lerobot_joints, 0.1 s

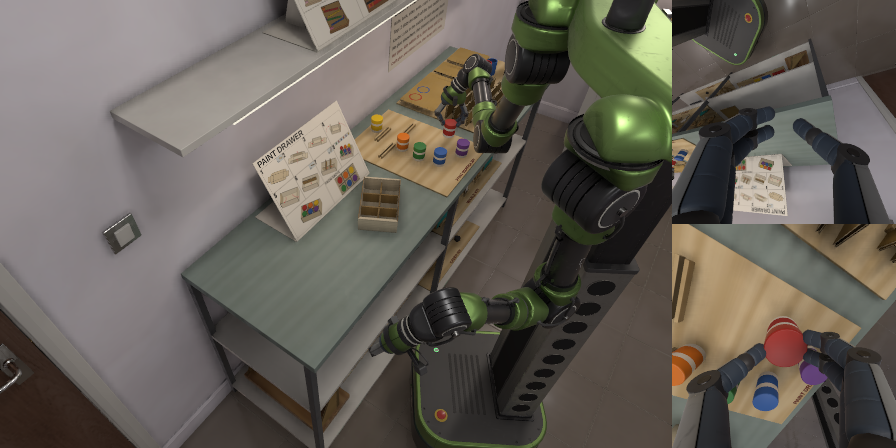R joints 89 19 84 38 -100 97, 153 -720 968, -5 -1 -100, -100 -3 5, 38, tips 0 -27 144, 12 28 147, -12 27 147. L joints 29 -14 138 16 -85 -166, 395 300 1076, 15 -35 -93, 86 50 -5, 20, tips 0 19 145, 12 -18 147, -12 -18 147. Torso joints 759. Base. Camera 458 840 2062, 6 -67 -74, -100 -7 -2
{"right_j1.pos": 88.5, "right_j2.pos": 18.6, "right_j3.pos": 84.0, "right_j4.pos": 37.7, "right_j5.pos": -99.8, "right_j6.pos": 97.5, "right_grip.pos": 30, "right_thumb_x.pos": 0.0, "right_thumb_y.pos": -27.0, "right_thumb_z.pos": 144.4, "right_index_x.pos": 11.5, "right_index_y.pos": 27.9, "right_index_z.pos": 146.5, "right_middle_x.pos": -11.5, "right_middle_y.pos": 27.4, "right_middle_z.pos": 146.5, "left_j1.pos": 29.3, "left_j2.pos": -13.9, "left_j3.pos": 137.6, "left_j4.pos": 16.4, "left_j5.pos": -84.6, "left_j6.pos": -166.3, "left_grip.pos": 16, "left_thumb_x.pos": 0.0, "left_thumb_y.pos": 18.7, "left_thumb_z.pos": 145.4, "left_index_x.pos": 11.5, "left_index_y.pos": -18.4, "left_index_z.pos": 146.8, "left_middle_x.pos": -11.5, "left_middle_y.pos": -17.7, "left_middle_z.pos": 146.6, "t1.pos": 758.7, "forward.pos": 0.0, "left.pos": 0.0, "turn_left.pos": 0.0}

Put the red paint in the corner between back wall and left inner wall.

{"right_j1.pos": 85.2, "right_j2.pos": 14.6, "right_j3.pos": 96.4, "right_j4.pos": 38.8, "right_j5.pos": -106.5, "right_j6.pos": 102.7, "right_grip.pos": 18, "right_thumb_x.pos": 0.0, "right_thumb_y.pos": -3.4, "right_thumb_z.pos": 136.0, "right_index_x.pos": 11.5, "right_index_y.pos": 7.6, "right_index_z.pos": 139.9, "right_middle_x.pos": -11.5, "right_middle_y.pos": 7.9, "right_middle_z.pos": 140.1, "left_j1.pos": 29.4, "left_j2.pos": -13.8, "left_j3.pos": 137.5, "left_j4.pos": 16.5, "left_j5.pos": -84.6, "left_j6.pos": -166.4, "left_grip.pos": 16, "left_thumb_x.pos": 0.0, "left_thumb_y.pos": 19.3, "left_thumb_z.pos": 145.6, "left_index_x.pos": 11.5, "left_index_y.pos": -18.8, "left_index_z.pos": 147.4, "left_middle_x.pos": -11.5, "left_middle_y.pos": -18.1, "left_middle_z.pos": 146.5, "t1.pos": 758.7, "forward.pos": 0.0, "left.pos": 0.0, "turn_left.pos": 0.0}
